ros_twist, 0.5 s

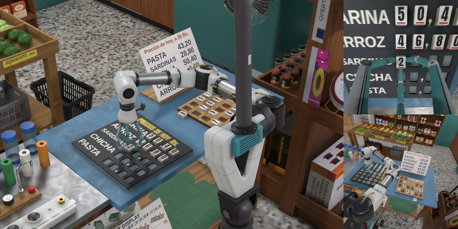R 548 85 28, 0 0 -100, -87 50 0, 32, tips 0 -22 200, 20 12 200, -19 11 200. Base. Camera -830 1106 1383, 60 -56 -57, -67 -74 1

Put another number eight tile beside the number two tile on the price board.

twist: {linear: {x: 0.000, y: -0.017, z: 0.042}, angular: {x: 0.00, y: 0.00, z: 0.04}}
gripper: {position: 0.043}
thumb: {thumb_x: 0.000, thumb_y: -0.010, thumb_z: 0.000}
index: {index_x: 0.009, index_y: 0.005, index_z: 0.000}
middle: {middle_x: -0.010, middle_y: 0.005, middle_z: 0.000}
cmd_vel: {linear: {x: 0.000, y: 0.000}, angular: {z: 0.000}}
